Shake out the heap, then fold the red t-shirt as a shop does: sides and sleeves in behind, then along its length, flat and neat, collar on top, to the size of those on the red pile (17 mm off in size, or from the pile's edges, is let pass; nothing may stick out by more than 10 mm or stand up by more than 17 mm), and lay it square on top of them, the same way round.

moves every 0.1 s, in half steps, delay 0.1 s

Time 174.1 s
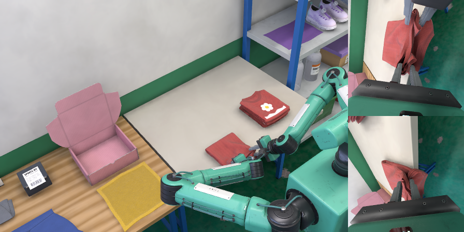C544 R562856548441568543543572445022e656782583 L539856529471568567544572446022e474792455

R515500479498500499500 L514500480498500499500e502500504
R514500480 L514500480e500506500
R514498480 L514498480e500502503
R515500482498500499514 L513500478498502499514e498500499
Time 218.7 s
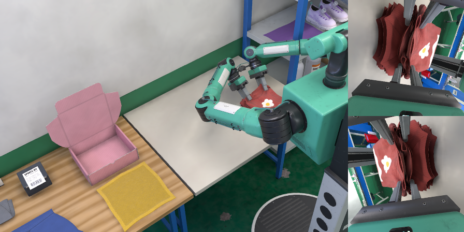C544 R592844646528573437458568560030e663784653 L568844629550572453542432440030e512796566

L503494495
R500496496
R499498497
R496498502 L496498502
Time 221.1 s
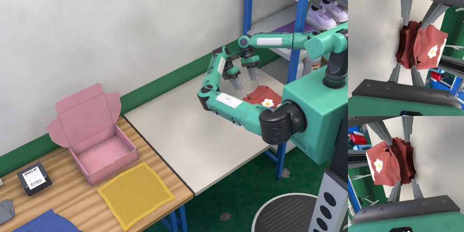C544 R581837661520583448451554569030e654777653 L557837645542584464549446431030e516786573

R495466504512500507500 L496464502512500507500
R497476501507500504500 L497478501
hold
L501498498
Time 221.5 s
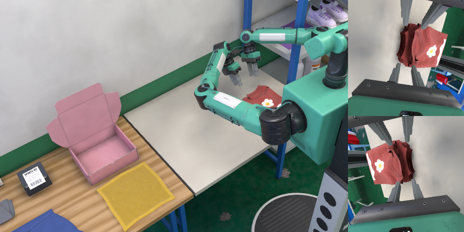C544 R580831662516587454449547572030e658772655 L556831646538587470551453428030e512783572

hold
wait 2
R502498497
R502498497 L502498497
R502498497
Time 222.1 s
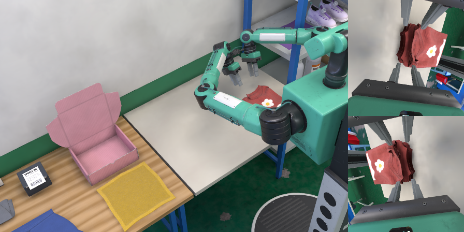C544 R580831662516587454449547572030e658772655 L557831646538587470551453428030e512783572

hold
hold
R509500489509500508496 L506500485509500508496e484494488
R517504480518500513493 L511504474520500514493
R522504474521500515500 L514504469521500515500
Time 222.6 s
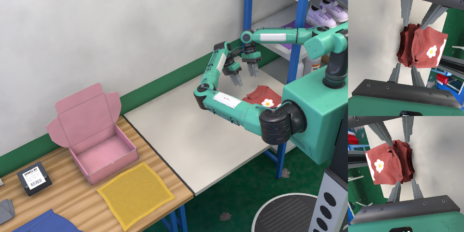C544 R580832662514589456448544573026e661772655 L557831645536589472552456427030e510782571

R522504474521500515496 L514504469521500515496
R522504478521500515500 L513506470521500515500
R520504477520500517497 L513506473521500515497
R519504476520500517500 L513504473521500515500
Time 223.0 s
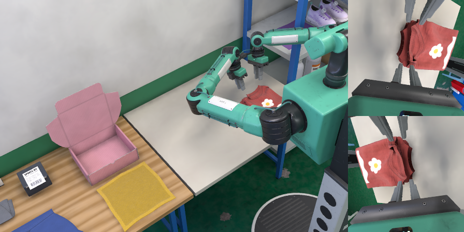C544 R585833657504596472444525579019e675772657 L560833639525596488556475421019e502782563

R520504477521500515500 L513504473520500514500
R516510481516500512500 L510510478515500511500
R511518485511500509500 L507518483511500509500
R507520488510500506500 L507520488510500506500
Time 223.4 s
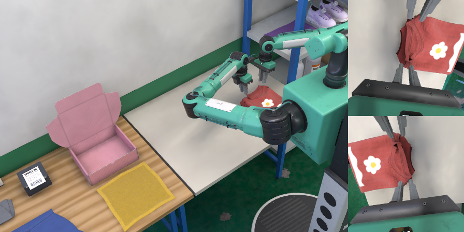C544 R589835652493599486442507581016e686772657 L563834634515599502557492418016e498783558

R507520488509500505500e512504500 L507520488509500505500e495504493
R502518492 L505520491505500503500
R501518498502500501500 L500518496
R499518502 L497520501
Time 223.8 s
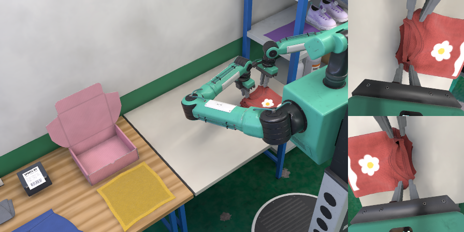C544 R590839650489599492442500582016e689773656 L564839632511599508558500418016e497784557

R499518502 L497518501
R497518501 L499518502
R498516499 L500516500
R498514499 L500516500
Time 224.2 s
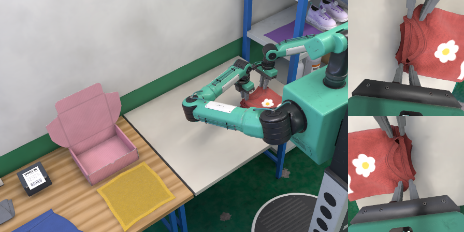C544 R590844651489599492442500582016e688776656 L564844632512599508558500418016e498787557

R498514499 L498514499
R499514497 L498512499
R501512498 L498512499
R500512500 L500516500502500501497
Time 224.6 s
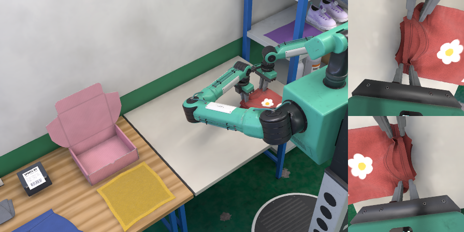C544 R590847651489599492442500582016e688777656 L564847633512599508558499418017e498788556

R500514500 L498520499502500501509
R500516500 L498524499
R499520502 L497528501
R500520500 L498528499
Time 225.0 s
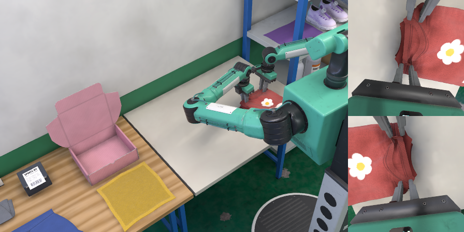C544 R590848651488599492442499582016e687778656 L564847633512599509558500418015e498788556

L503528495497500501500
hold
hold
hold
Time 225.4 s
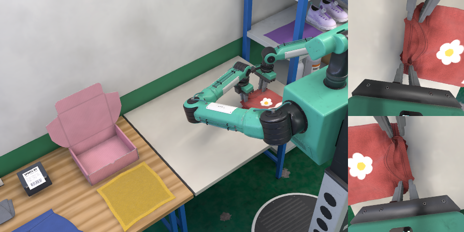C544 R589848652488599493442499582015e687778656 L563847633511599508558501418014e499788557

hold
hold
hold
L507514495
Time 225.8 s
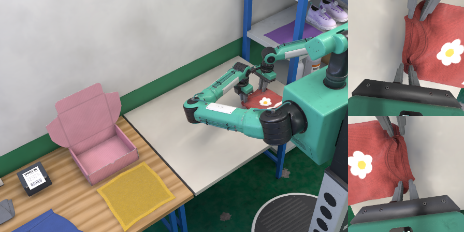C544 R589849652489599492442500582016e687779656 L563850633511599507558500418015e499790556

hold
hold
hold
hold
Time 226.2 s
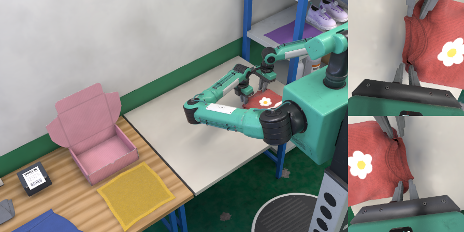C544 R589849652489599492442500582015e687778656 L563851633511599508558500418015e499790556

hold
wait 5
R501508494 L504496498
R500502496 L503490499
R500496496 L503486499
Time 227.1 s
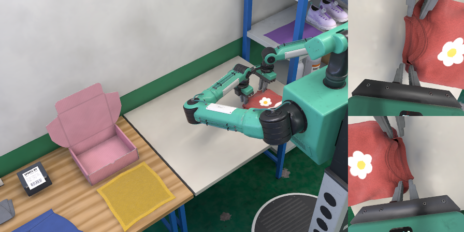C544 R589849652489599492442500582016e687778656 L563850633511599508558500418015e499789556

R500492496 L503484499
R499488497 L500484500
R501484498 L498484499
R500482500 L498484499
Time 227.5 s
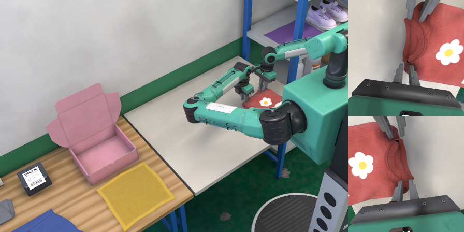C544 R589847652489599492442500582016e687777656 L563847633511599508558500418016e498788557

R498482499 L498482499502500501500
R498468496504500505500e501482503 L501468498505500503500
R499452495511500509500 L503454499510500506500
R500444496514500508500 L504446498514500508500
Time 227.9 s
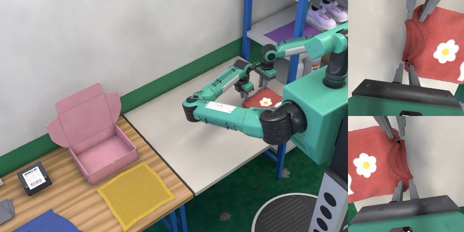C544 R589843652488599493442498582016e688775656 L563843634510599509558502418016e498786557

R500444496514500508500 L504444498513500510500e494466506
R499446495511500509500 L504446498511500509500
R499450495511500509500 L504450500511500509500
R500470496 L503468499509500505500
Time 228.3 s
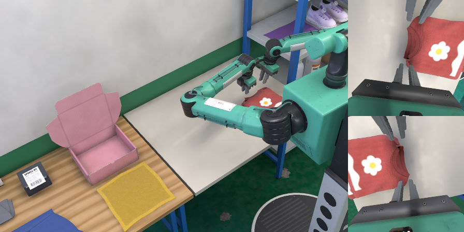C544 R589830651480598504443485581016e692769656 L564830634503598520557515419016e496778558

R499488497
R498498499500500500500 L499500497500500500500
hold
hold
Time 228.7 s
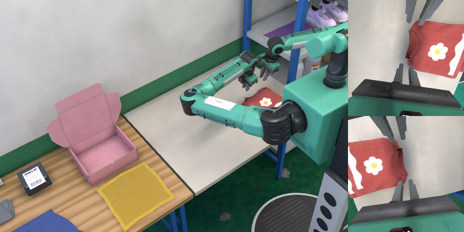C544 R589828651479598506443483581016e693768657 L564827634501597522557518420016e496777558

hold
B497499500
B487498500
B473496500
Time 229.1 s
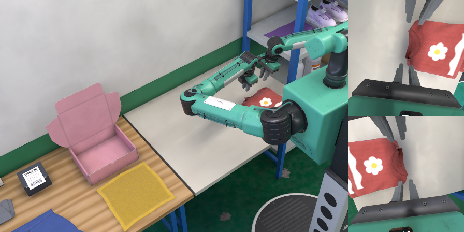C544 R589828651479598506443483581016e693768656 L564828633501598522557517420016e496777557

B459494500
R506492490 B449492500
B443491500
B442491500
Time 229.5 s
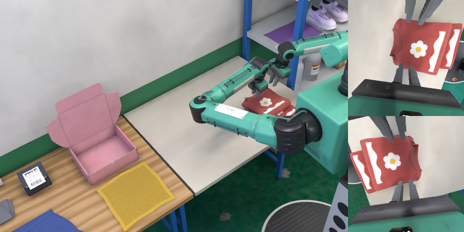C544 R601827635479598506443483580016e704768644 L577827618501598522557518420016e506777545

B444492500
B449493500
B458494500
B469495500
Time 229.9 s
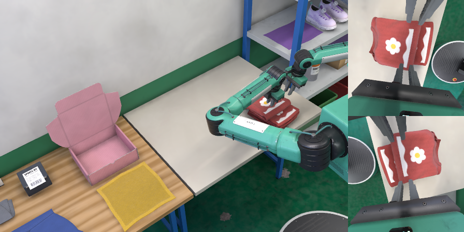C544 R618827615479598506443483580016e721768621 L593827598501598522557518420016e524777522

B483497500
hold
hold
hold
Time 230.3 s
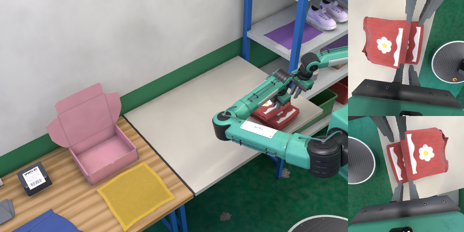C544 R620828613479598506443483581016e724769618 L595828595501598522557517420016e527777519

hold
hold
hold
hold
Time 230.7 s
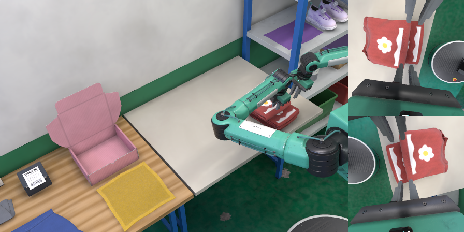C544 R620827612479598506443483581016e724768618 L596827595501598522557518420016e527777519

hold
R509512484508498507494 L514514485509498505495
R522526471516494512491 L529526471516494512492
R527532465520494514500 L536532463519494516500
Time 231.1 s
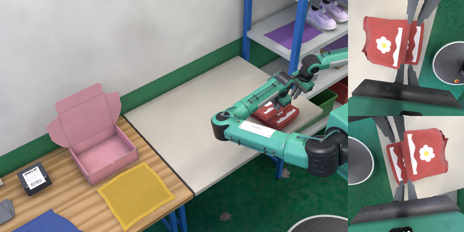C544 R621830610476597509443478579005e726769617 L597830593499597526557522421005e527778519

R526534467518494513495 L536532466519494516495
R524534468518494513500 L534534466518494513500
R523534469518494513500 L530534469516494512500
R515532479516496512500 L519532479516496512500
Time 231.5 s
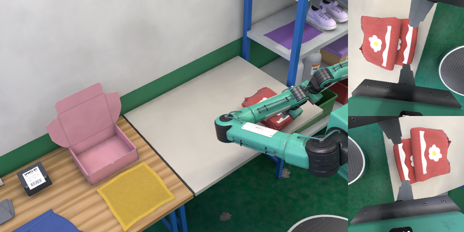C544 R627837604466591521442462572000e734774615 L605837586487591539558539428000e530783520

R508530486512498512500 L510530487515498511500
R504530493511498509500 L505530491511500509500
R504530493513498510500 L504530493511500509500
R504530493513500510500 L504530493511500509500
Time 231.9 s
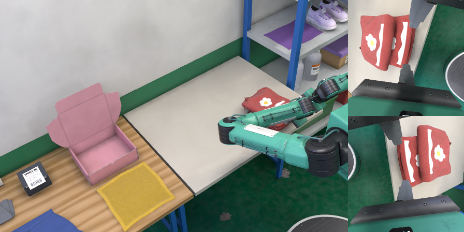C544 R629844601458586529444450567000e739780612 L607844584480586547555550433000e533788521

R504530493511500509500 L505528491511500509500
R504530493511500509500 L503530490512500512500e515516506
R504528493511500509500 L502530492510498511500e515516506
R502526497508500507500 L501526498508498507500e510514503
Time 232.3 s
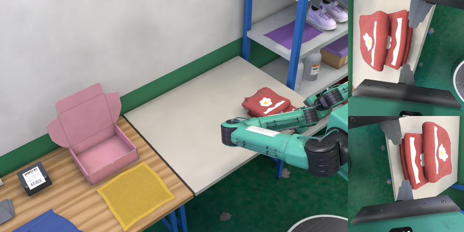C544 R630851600452580536448441562000e742787610 L608851582473579555551560438000e536792522

R497524501506500506500 L496522502505500503500
R495522504 L495522501505500503500
R495520504503500502500 L494522503
R493512508 L493514508502500501500
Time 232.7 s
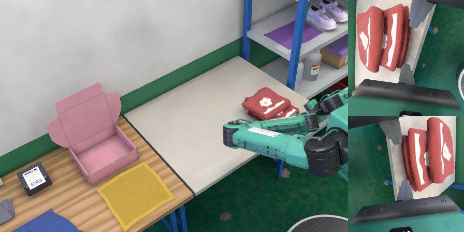C544 R629857601449576540451436559000e742792608 L608857583470576558549564441000e538796522

R491504511e490496506 L491504511
R488500512 L491498511
R488498512 L488498512
R488496509 L488498509500502500500
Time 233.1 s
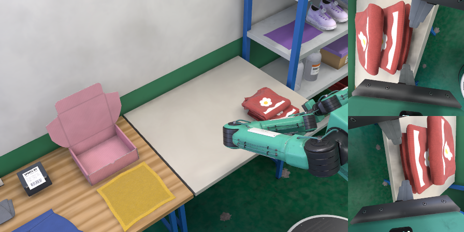C544 R628858603449576540451436559000e741792608 L606858586470576558549564441000e538796522

R487496506500502500500 L488498509
R488498505 L486498508500502500500
R490498506500504500500 L486498508500504500500
R490498506 L487498506
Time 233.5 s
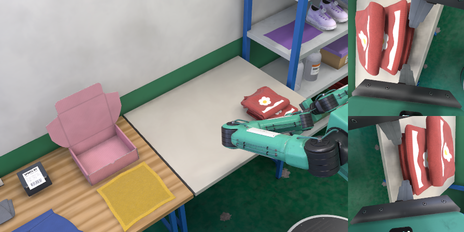C544 R625858606450576541452436560000e738792609 L603858588471576558548564440000e535794521

R488500505502502501500 L487498506502502501500
R488498505502502501500 L488498509
R488498505500502500500 L488498509500502500500
R489498507500504500500 L486498508500504500500
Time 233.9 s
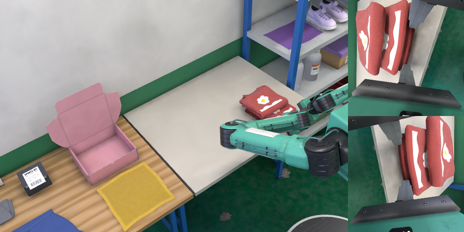C544 R623858607450576542453436560000e736793609 L601858590472576559547564440000e534794520

R489498507 L487498506e490488497
R488498505500502500500 L487498506500502500500e492488498
R488498505500502500500 L486498508500502500500e491492495
R490498506500504500500 L486500508501504498500e492494493
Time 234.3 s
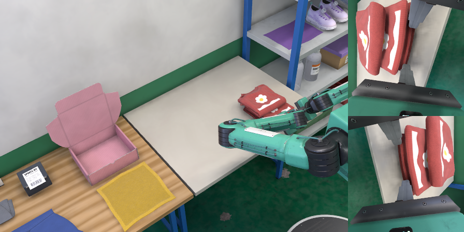C544 R620858609451576542454436561000e734793610 L598858592473576559546564438000e533791519

R490498506 L487500506
R492498502
L497498501
hold
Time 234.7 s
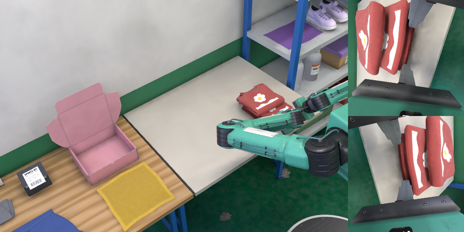C544 R618858610451576543455436562000e732793610 L596858594475576560545564438000e531790518

hold
R497498501 L497498501
R494498503 L494498503
R491498504 L491498504
R491500504 L491498504
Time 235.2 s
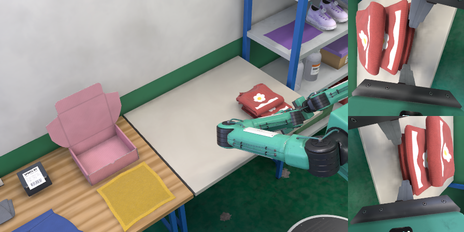C544 R618858610451576543455436562000e731793611 L595858594474576560545564438000e531790518

R491500504 L491498504
R491498504 L491498504
hold
hold
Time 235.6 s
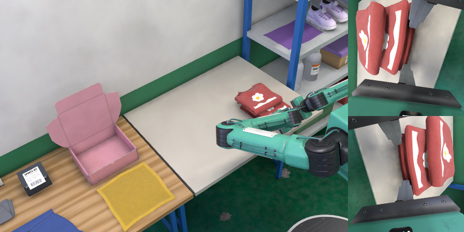C544 R615858612451576543455436562000e729793611 L593858596474576560545564438000e530790517

hold
R505498491 L505496491
R509496484 L509494484
R511494481 L511494481
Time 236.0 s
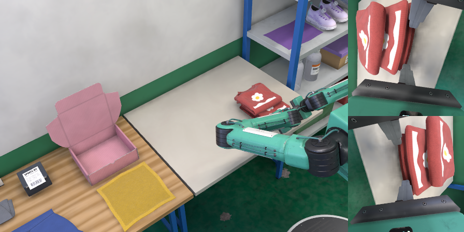C544 R616858611451576543455436562000e729793611 L593858595474576560545564438000e530790517

R510490483502502501510 L510490483501500503510
R508472486509502505500 L508474486508502507500
R505452487516500509520e509494501 L504454489515502511520
R504444489518500513500e512494500 L503444488518500513500
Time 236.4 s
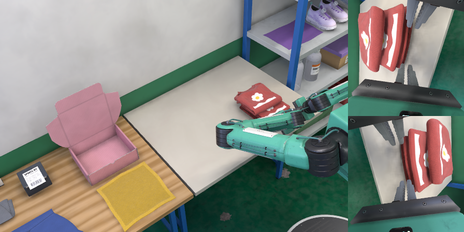C544 R618855608450574545457434561010e731794610 L595855592473574562543567439010e530790517

R502446489520502514510e507498500 L501446491520500514510
R494460503518502513500e501504498 L493460505518502513500
R483474518516502512510 L481472521516502512510
R478480526515502511500 L476480530516502509500e496484502
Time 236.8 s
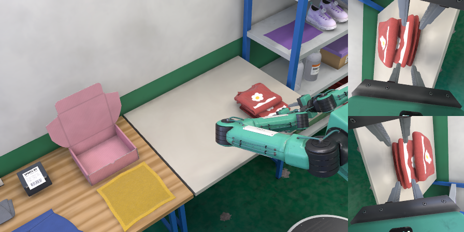C544 R618844607444562555464422551030e733793610 L595844591467562571536578449030e529787518

R478480526516504509510 L477480528516504509510
R479478525516504509500 L478480526515504511500
R481480521515502511500 L479480525515502511500
R490488513509502508500 L489486515510502506500
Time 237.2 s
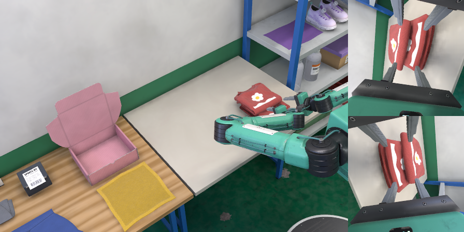C544 R613840613442551563471414543050e731795610 L590840598465551578528586457050e528784518

R496494502 L498494503
hold
hold
R495502501 L494502503
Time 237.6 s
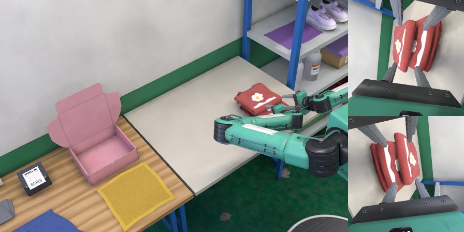C544 R611839615440547565474412540050e730796610 L588839600464546581526588461050e528783518

R489506507498502499500 L485506510498502499500
R485510510498504496500 L481508512497504498500
R485508510498504496497 L481508512497504498497
R485508510 L484508511
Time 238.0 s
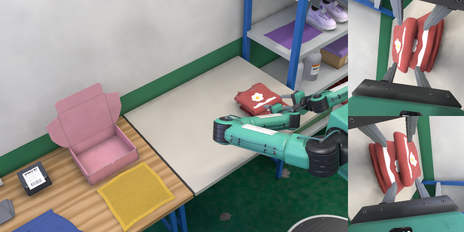C544 R609840617442548566474413541050e727797610 L586840602466548581526588459050e527783516

R485506510498502499500 L487506511498502499500
R489504510 L488504512498502499500e496488500
R491500511 L488502512
R491498511 L490500513
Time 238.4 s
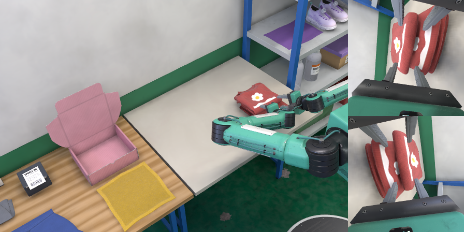C544 R606842619444550566474413542047e724797610 L582842605467549581526587457047e526782516

R490498513e488492505 L490500513
R490500513 L490500513
R491500511 L491500511
R492498509 L494500510
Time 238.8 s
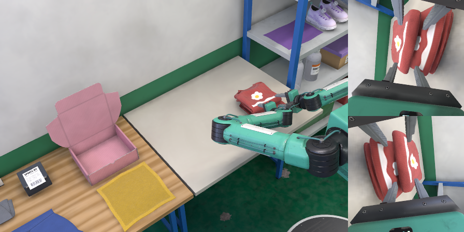C544 R604842622444550566474413542047e723796611 L580842608467549581526587457047e526781516

R493498508 L494498510
R496498507 L495498509
R496498507 L496498507
R496498507 L496498507
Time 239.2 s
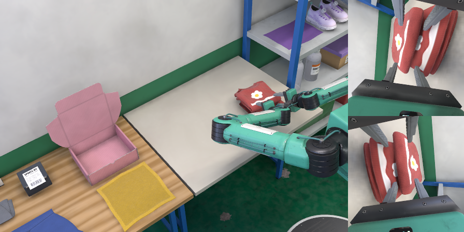C544 R603843625444550566474413542047e721796611 L579842610467549581526587457047e526781516

R496498507 L493500508
R496498507 L493500508
R494498506 L494500506
R496498502 L498498503
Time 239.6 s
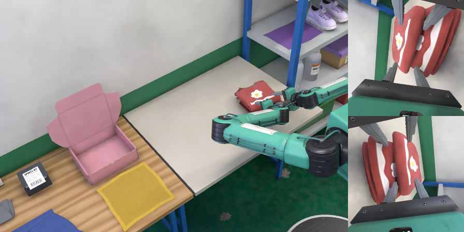C544 R602843627444550566474413542047e721796611 L578842612467550581526587457047e526780516

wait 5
L500500500
hold
hold
hold
R503498495 L503500495
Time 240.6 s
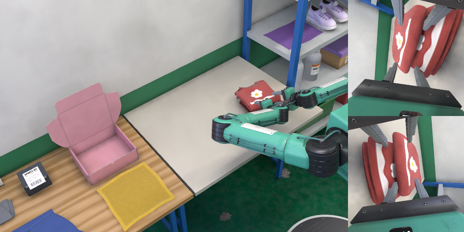C544 R601843627444550566474413542047e720796611 L577842613467550581526587457047e526780516

R506498490 L506500490
R507498488 L508498486
R508498486 L508498486
R508498486 L507498488
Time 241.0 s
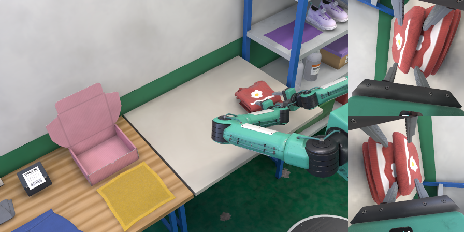C544 R602843626444550566474413542047e721796611 L578843611467549581526587457047e526781516

R507498488 L507500488
R506498490 L507500488
R507498488 L507500488e501496503
R507498488 L507500488
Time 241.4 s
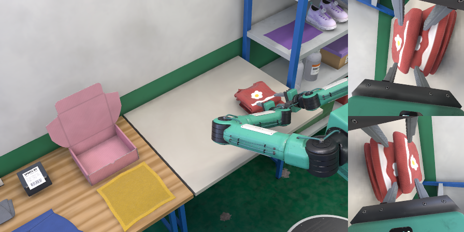C544 R603843623444550566474413542047e722797611 L580842609467549581526587457047e526782516

R507498488 L507500488
hold
L502498497
hold
